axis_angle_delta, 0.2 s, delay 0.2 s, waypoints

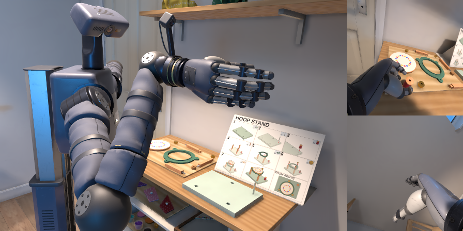R 427 -469 555, 99 -13 0, -13 -99 -7, 96, tips 15 -12 123, 21 106 124, 4 106 125, -13 107 122, -28 104 102. L 184 458 61, 61 -55 -57, -68 -74 0, 24, tips 15 -20 125, 15 -74 125, 6 -43 75, -10 -40 66, -21 -39 60. Base. Camera 227 -932 600, 11 96 -26, 99 -10 4

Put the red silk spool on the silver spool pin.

right position: 0.0 0.0 0.0
left position: 1.1 -0.9 -2.0; gripper: 1.2; thumb: 0.0 -1.0 0.0; index: 0.0 0.6 0.0; middle: 0.0 0.0 0.0; ring: -0.1 0.0 0.0; little: 0.0 0.0 0.0
base: 0.0 0.0 0.0
